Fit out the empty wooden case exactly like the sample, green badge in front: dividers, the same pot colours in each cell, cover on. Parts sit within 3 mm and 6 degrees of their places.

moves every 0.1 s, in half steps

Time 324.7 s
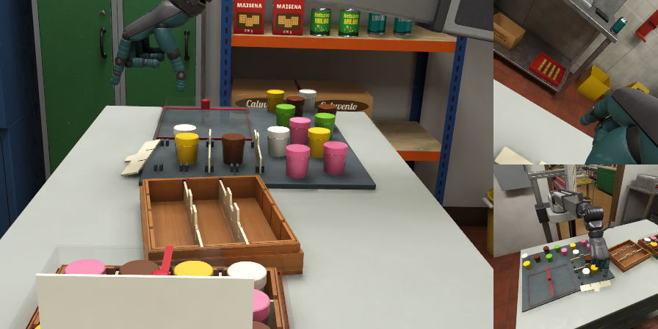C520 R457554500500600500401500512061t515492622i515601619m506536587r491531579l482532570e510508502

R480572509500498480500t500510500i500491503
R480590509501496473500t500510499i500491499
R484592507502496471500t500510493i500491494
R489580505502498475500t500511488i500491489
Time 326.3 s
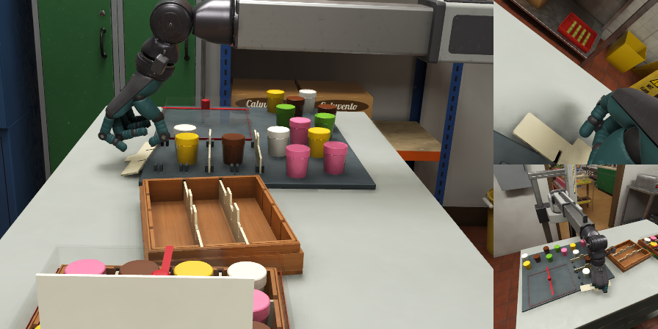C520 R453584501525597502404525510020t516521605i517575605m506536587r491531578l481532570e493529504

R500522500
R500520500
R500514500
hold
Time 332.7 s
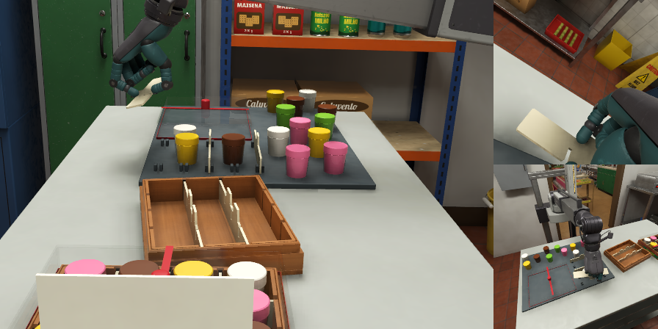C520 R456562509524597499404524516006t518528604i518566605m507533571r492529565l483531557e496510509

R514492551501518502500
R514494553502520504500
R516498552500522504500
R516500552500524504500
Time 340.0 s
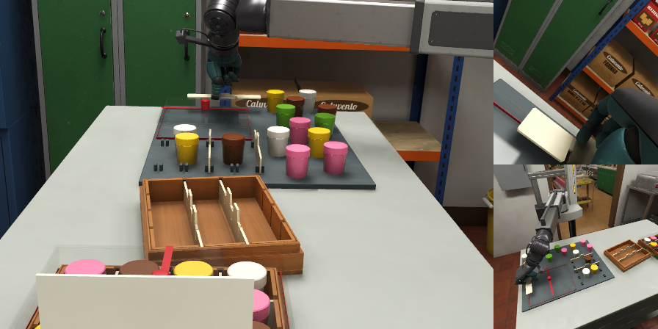C520 R481581590500600500495500600007t517527605i518566605m507533570r492529565l483531557e510531556

Rt500498500i500502500r499500500
Rt500498500r500500499l501500500
Rt499496500i499505500
Rt499494501i499508500m500501507r500500503l500501504
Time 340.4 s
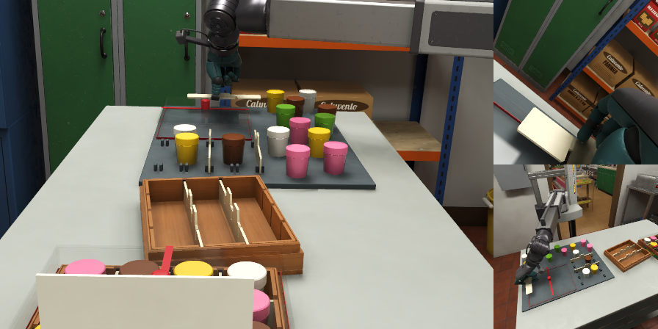C520 R481581590500600500495500600012t517524605i517570605m507533570r492528565l483531557e510531556

Ri499507500m500502509l500500508
Rt500496500m500502509r500502509l500499508
Rm500502508l500501508
Rt500498500m500502507r500501505l500502505
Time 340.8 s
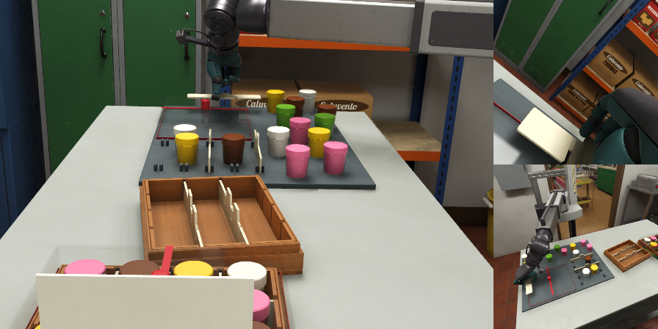C520 R481581590500600500495500600020t517520605i517575605m507535582r492530574l482531566e510531556

Rm500501506r499501503l500502504
Rr499501503
hold
Rl501500501
hold
R498498501l500500501
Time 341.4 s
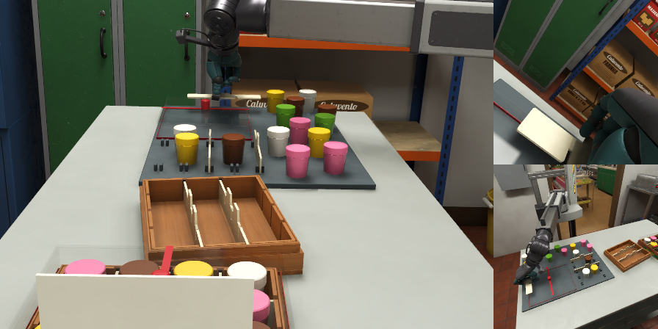C520 R481580590500600500495500600021t516519606i517575605m507536586r491531578l482532569e510531556

R498492501
R500480500t500501500
R500466500l501500501
R500456500
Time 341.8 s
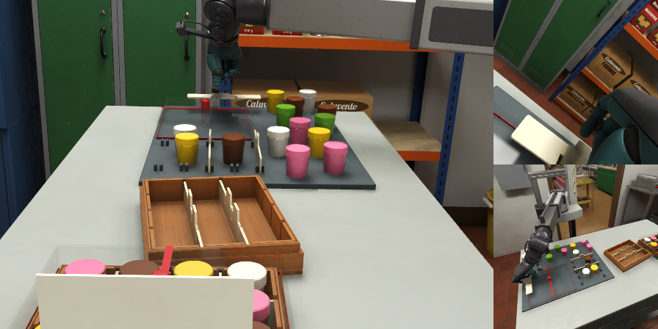C520 R481575590500600500495500600021t516520606i517575605m507536586r491531578l482532570e510527556

R498450501
R498458501
R498476501
hold
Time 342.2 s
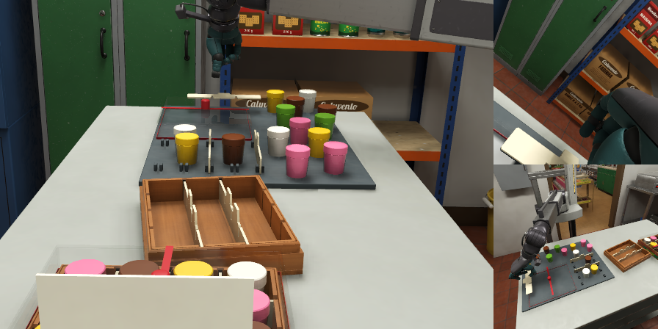C520 R480568590500600500495500600021t516520606i517575605m507536586r491531578l482532570e509520556

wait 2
Rt500499502i500503504m499502503
Rt502493508i501511511m498511516
Rt501482514i503520514m498529531
Rt498475513i504523508m501551532
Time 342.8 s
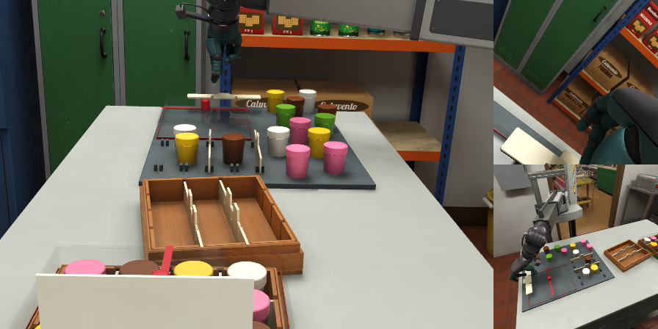C520 R480568590500600500495500600051t518508617i519593618m506553611r491531578l482532570e509520556

Rt498479507i502514503m502556520
Rt498487502i503504501m500536506
Ri504502500m500520499
Rt500498500i503501500
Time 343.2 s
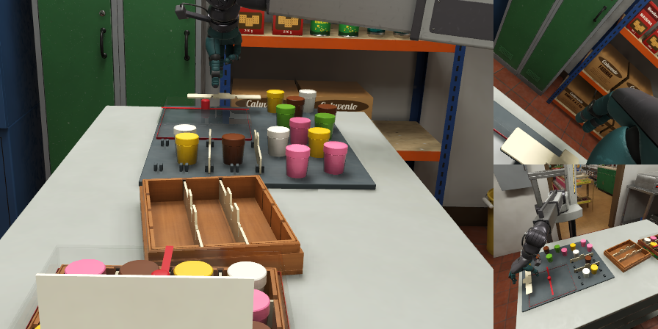C520 R480568590500600500495500600093t515490622i523602619m506602623r491531578l482532570e509520556

R500500500498500501500t500502500i501501500m500500499
R502496504491500500500t500506500i500497501m500493500
R505492511482500499500t500509500i500493502m500490500
R509492520469500498500t500510500i500491502m500489500
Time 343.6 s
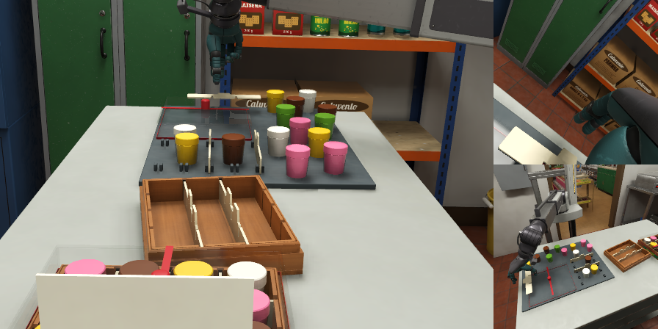C520 R481567591501600491495509599084t516498622i524598621m506595623r491531578l482532570e510518560

R510494528458498499500t499511500i500492502m500489500
R511500530452498499500t499511500i500493502m500489500
R512504527451498498500t500511500i500492501m500489500
R510508524455498496500t500508500i500491501m500489500
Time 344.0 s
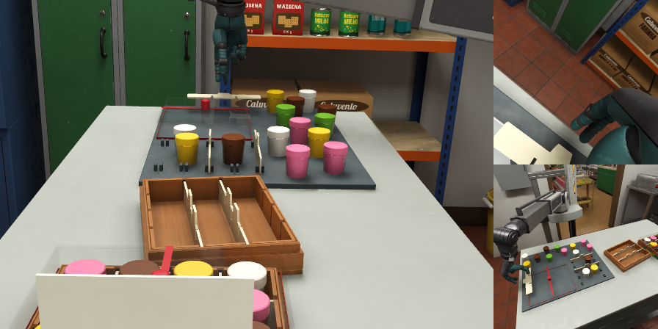C520 R484567596502590457495543590058t515511622i524588623m506581623r491531578l482532570e511513580

R507512521460500498500t500506500i500490500m500489500
R505514515469500498500t500505500i500490500m500495500
R502514510479498498500t500505500i500489500m500497500
R500510504489500500500t500506500i500495500
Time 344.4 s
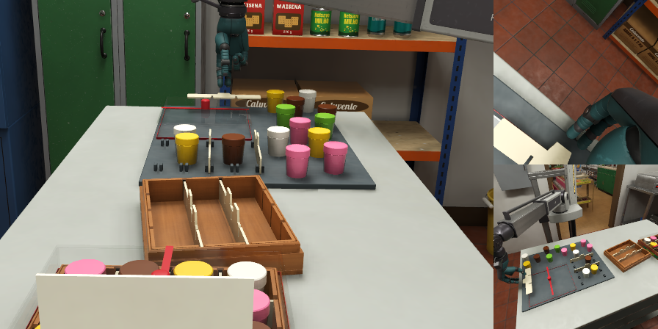C520 R485570598504580440495560580041t515518622i524575623m506573623r491531578l482532570e510515594

R500504500496500500500t500506500i500496500
Rt500504499i500496500m500495499r500500499l501500500
Rt500499500i500499500m501500500r501500500l500500501
Rt500501500i500499500
Rm500502501
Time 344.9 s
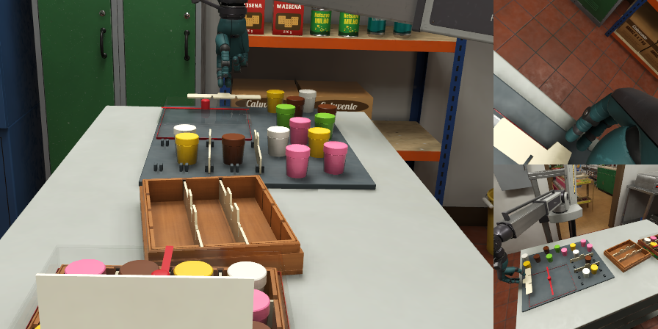C520 R485570598504579439495561579035t515522622i524572623m507572623r492531578l482532571e510516595

hold
R499502498r499500500
hold
R499500498
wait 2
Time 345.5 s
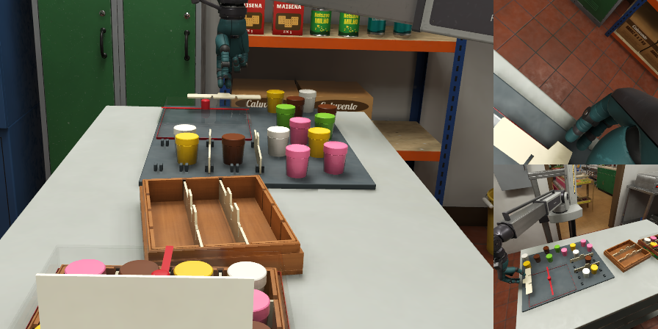C520 R485570598504579439495561579034t515523622i524572623m506572623r491532579l481532571e510516595

R500514500
R498528501
R498534501499502498500
R499530498
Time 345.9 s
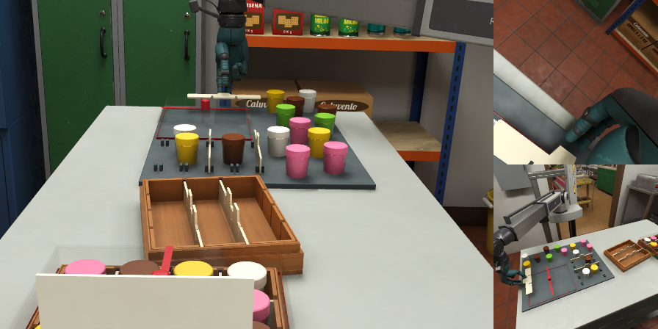C520 R485576598504579439496561579034t515523622i524572623m506572623r491532579l481532571e510520595

R499520494500500500500
R500510489t500502500i500498500m500497500
R500504489t500505500i500495500m500494500
R500500489i500495500m500494500
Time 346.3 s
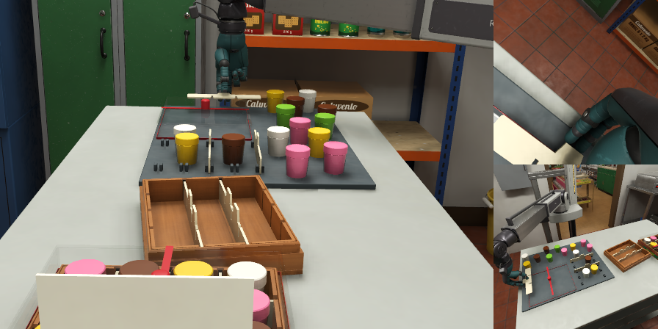C520 R485578596504579439495561579027t515526622i524568623m506568623r491532579l481532571e510523594

Rt500504500i500494500m500494500
Rt500504500i500495500m500494500
R500500500t500504500i500494499m500494500
Rt500504500i500494499m500494500
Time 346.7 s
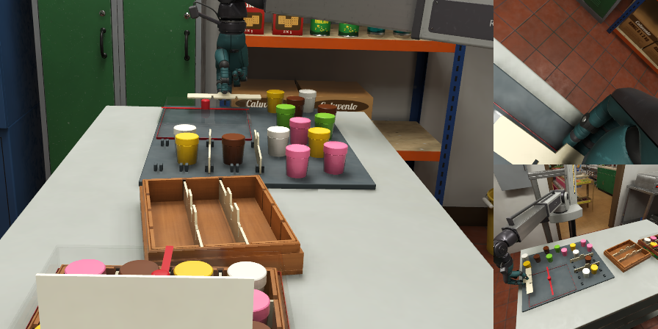C520 R485578596504579439495561579016t515530622i524561623m506561623r491532579l481532571e510523593

Rt500504500m500494500
Rt500505500m500494500
Rt500505500i500497500m500494500
Rt499500500i500495499m500497500
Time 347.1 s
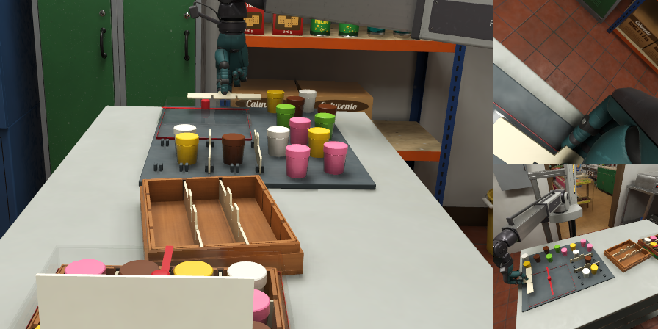C520 R485578596504579439495561579008t515533623i524558622m506555624r491532579l481532571e510523593

Rt500503499i500499500m500497499r500500499
Rt500509497i499499500m500496498r500499497l501500498
Rt501510497m500497498r500499496l502499496
Ri500498499m500496498r500499496
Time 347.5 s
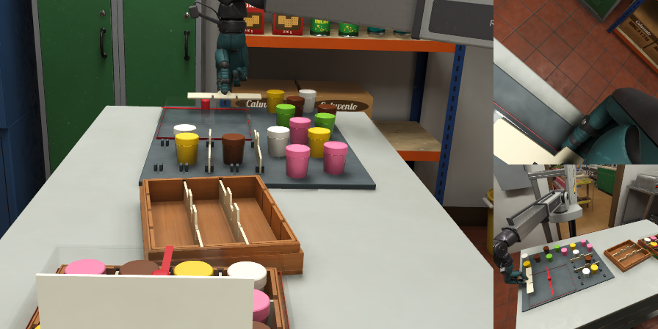C520 R485578596504579439495561579007t515534622i523558622m506554623r491531576l482531568e510523593

Rr500499496l502500496
Rr500499496l502500497
Rr500499496l501500497
Rr500499496l501500497
hold
Rr500500496
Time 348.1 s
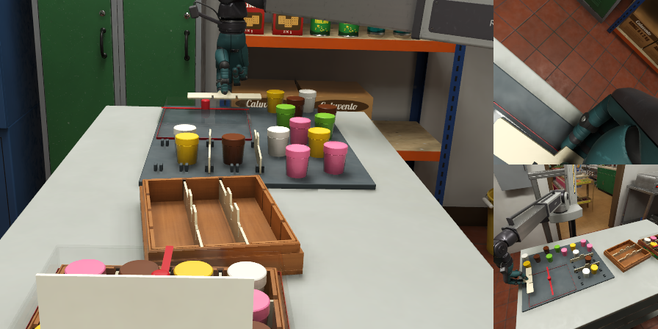C520 R485578596504579439495561579006t515534622i524557621m507554623r492529570l483531562e511523593

Rt501510497i499497500m499495498
R500496500t502514495i499496499m499493497r500500496l501500498
R499488498i499495499r500499496l501500497
R498482496r500500496
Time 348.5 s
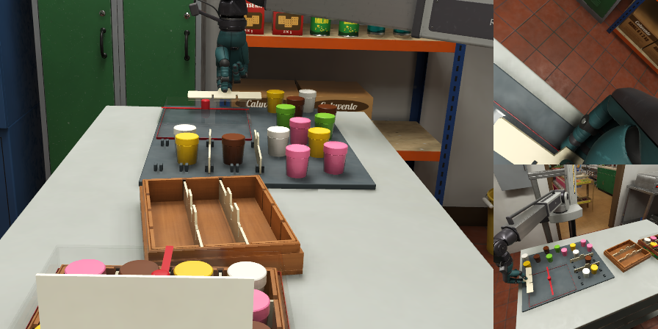C520 R485576595504579439495561579002t516538621i524556621m506553623r492529567l483531559e511521593

R499480494t501511496m499493497r500500496l501500498
R500478491
R500478489t501510497i499497499m499492496r500500497
R500480489
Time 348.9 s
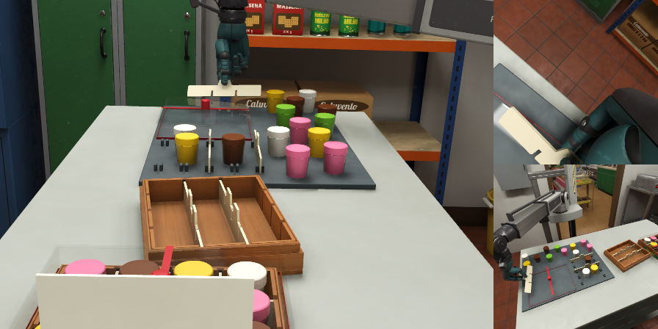C520 R485571594504579439495561579000t516539621i523554621m505551623r492529565l483531557e511517591

R498484490
R499490494
hold
Rt500510497i500496499m500495498
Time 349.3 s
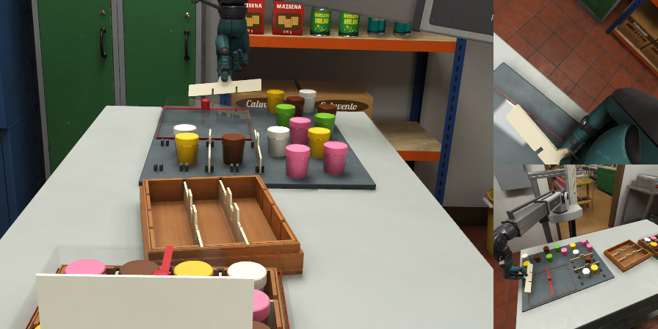C520 R486569593504579439496561579000t516539621i523555621m505551622r492529564l483531557e511515590

hold
hold
R497500499
Rt499509496i499496499m500494497
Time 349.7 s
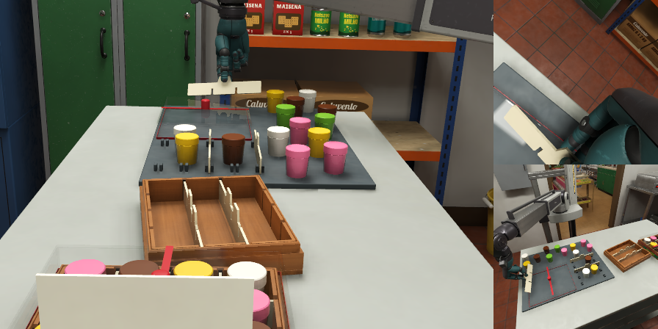C520 R485570593504579439495561579000t516539622i524554621m505551623r492529564l483531557e511515590

hold
R500496500
R500488500
R500478500
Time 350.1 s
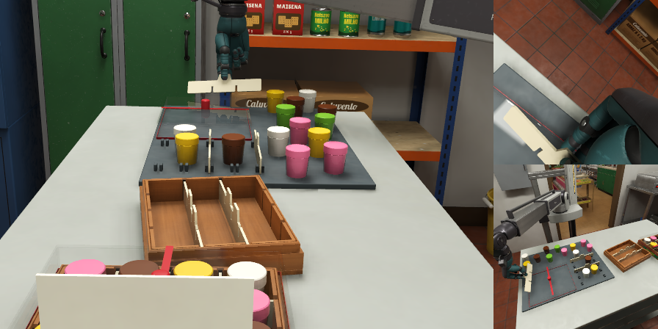C520 R485568593504579439495561579000t516539622i523554621m506551623r492529564l483531557e511514590

R499468498
R499458494
R499454483
R499460457503498501500
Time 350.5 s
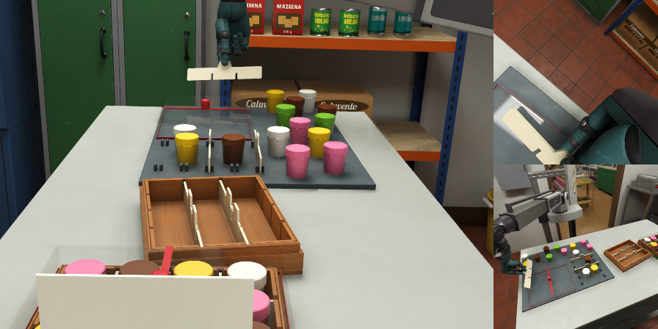C520 R485559590504579439495561579000t515539622i523554621m506551623r492529564l483531557e511507589

R499472418506496499500
R499486389511496500500
R498494376513494501500
R497496370516492502500
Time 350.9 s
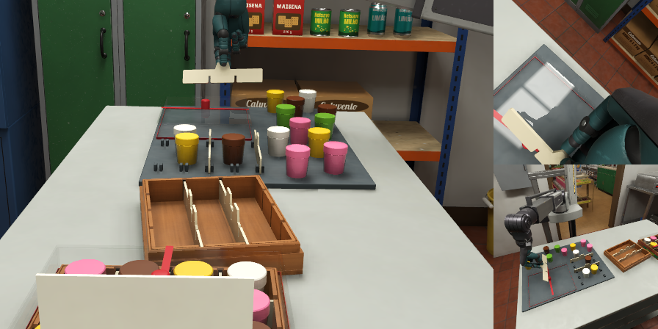C520 R485556566506585447492553584000t515539622i523554621m506551623r492529564l483531557e512504566

R497498370518492501500
R499498369520490500500
R499498369521490502500
R499498369521490502500
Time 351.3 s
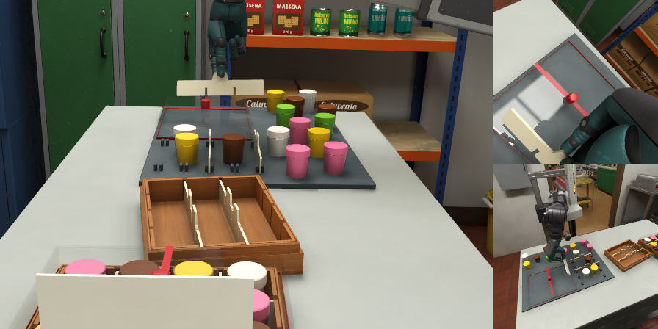C520 R486556538507592461485539591000t515539622i523554621m506551623r492529564l483531557e514504534

R499500369521490502500
R497500370521488504500
R499500369521488504500
R500500371521490504500
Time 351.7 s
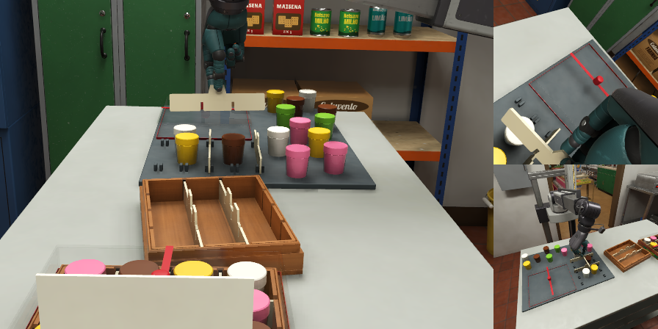C520 R486556510507597478476523594000t515539622i523554621m506551623r492529564l483531557e516505503

R499500369521490504500
R499498369519490505500t499510496i499498499
R500500371518490505500
R500500371518490505500
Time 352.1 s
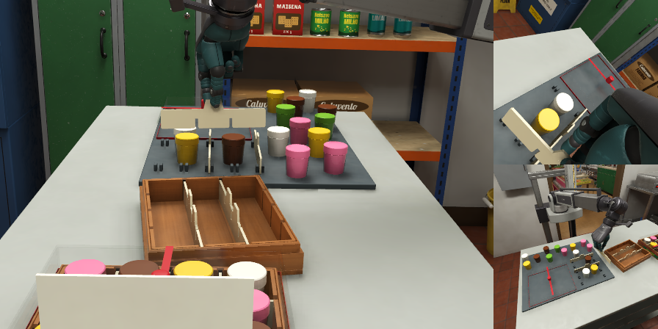C520 R486556482505600494469507595000t515539622i523554621m506551623r492529564l483531557e519507472

R500500371518492505500
R499502374513492505500
R499504378511494504500
R500516400508496503500
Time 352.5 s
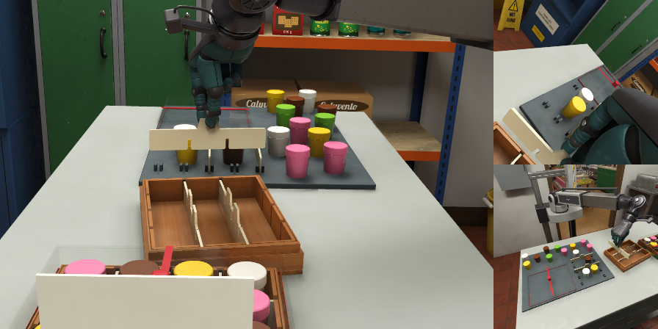C520 R486557455501600505464496593000t515539622i523554621m506551623r492529564l483531557e521510443

R500538430
R498548461
R498544486
R500532500
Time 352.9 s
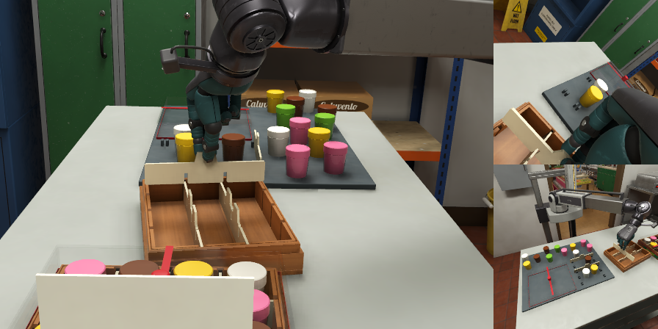C520 R486566448501600506464495593000t515539622i523554621m506551623r492529564l483531557e521518433

R499514503
hold
hold
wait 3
R500498504
